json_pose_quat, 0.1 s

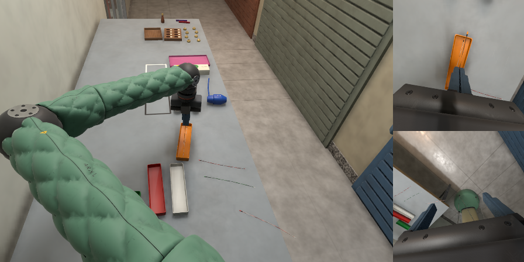R 641 31 371, 0 0 -100, 0 -100 0, 110. L 697 676 92, 0 0 -100, 40 -92 0, 1. Camera 34 334 751, 66 29 -69, 45 -89 5
{"right": {"position": [0.641, 0.031, 0.371], "rotation": [0.001, 1.000, 0.000, -0.001], "gripper": 0.110}, "left": {"position": [0.697, 0.676, 0.092], "rotation": [0.001, 0.979, 0.206, 0.001], "gripper": 0.001}}

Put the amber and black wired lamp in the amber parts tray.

{"left": {"gripper": 0.004}}
